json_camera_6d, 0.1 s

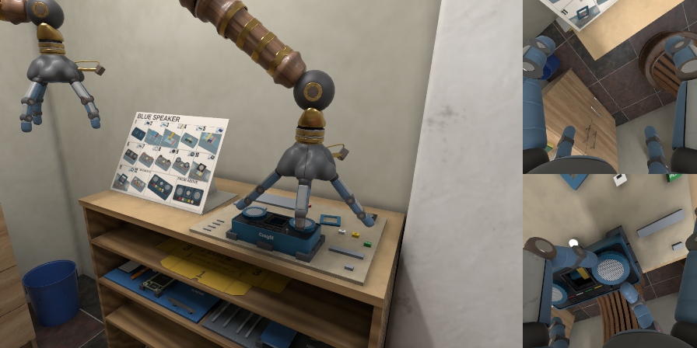R 92 104 681, -5 95 30, -21 28 -94, 56, tips 0 -38 169, 144 0 159, 0 38 169, -144 0 159. L -569 -153 867, -1 96 29, 95 10 -29, 195, tips 0 110 179, 110 0 179, 0 -110 179, -110 0 179. Camera 373, 1 -96 -29
{"right": {"position": [0.092, 0.104, 0.681], "rotation": [0.976, 0.106, -0.190, -0.213, 0.284, -0.935], "gripper": 0.056, "thumb": [0.000, -0.038, 0.169], "index": [0.144, 0.000, 0.159], "middle": [0.000, 0.038, 0.169], "ring": [-0.144, 0.000, 0.159]}, "left": {"position": [-0.569, -0.153, 0.867], "rotation": [0.302, -0.275, 0.913, 0.953, 0.095, -0.287], "gripper": 0.195, "thumb": [0.000, 0.110, 0.179], "index": [0.110, 0.000, 0.179], "middle": [0.000, -0.110, 0.179], "ring": [-0.110, 0.000, 0.179]}}

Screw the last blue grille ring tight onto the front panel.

{"right": {"position": [0.093, 0.109, 0.683], "rotation": [0.994, 0.088, 0.059, 0.030, 0.297, -0.954], "gripper": 0.056, "thumb": [0.000, -0.038, 0.169], "index": [0.147, 0.000, 0.156], "middle": [0.000, 0.038, 0.169], "ring": [-0.147, 0.000, 0.157]}, "left": {"position": [-0.568, -0.154, 0.867], "rotation": [0.302, -0.274, 0.913, 0.953, 0.096, -0.286], "gripper": 0.195, "thumb": [0.000, 0.110, 0.179], "index": [0.110, 0.000, 0.179], "middle": [0.000, -0.110, 0.179], "ring": [-0.110, 0.000, 0.179]}}
